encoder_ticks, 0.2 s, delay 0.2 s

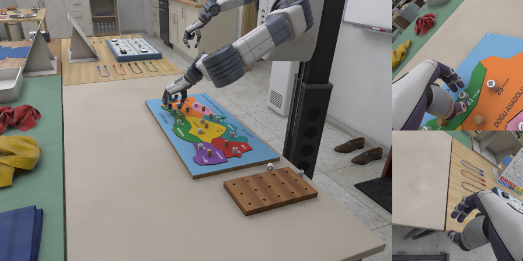R joints 69 108 -84 122 -106 40 -157, 399 -479 169, 0 0 -100, 100 0 0, 23, tips 15 28 124, 24 66 125, 6 66 125, -10 40 66, -21 40 59. L joints 67 41 -101 122 19 -72 95, 472 91 45, 5 -8 -100, -100 6 -6, 23, tips 15 -28 124, 24 -65 125, 6 -66 125, -10 -41 61, -22 -40 56. Torso joints 699. Base. Camera 406 1294 549, -2 -89 -46, -100 1 1
2829,3274,1098,3438,840,2499,261,23,15,28,124,24,66,125,6,66,125,-10,40,66,-21,40,59,2816,2520,894,3436,2268,1228,3125,23,15,-28,124,24,-65,125,6,-66,125,-10,-41,61,-22,-40,56,699,0,0,2048

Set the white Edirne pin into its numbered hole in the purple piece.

2829,3276,1099,3441,839,2500,263,23,15,28,124,24,66,125,6,66,125,-10,40,66,-21,40,59,2858,2600,884,3501,2297,1274,3074,22,15,-29,124,24,-65,126,7,-66,125,-10,-40,66,-21,-39,59,699,0,0,2048
